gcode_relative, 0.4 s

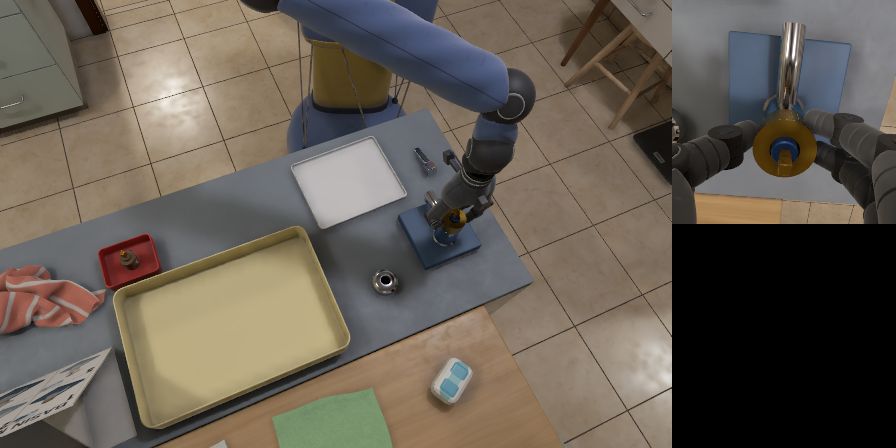R 785 149 923, -1 1 -100, -40 91 1, 39, tips 0 -32 176, 15 26 176, -15 33 178. Camera 1245 -154 1872, -42 4 -90, 2 100 4

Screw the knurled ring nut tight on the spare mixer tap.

G91 G1 X0.4 Y0.4 Z-0.5 A-0.1 B-0.1 C-2.9 S24.1
M100 (index) 0.0 -2.0 -0.4
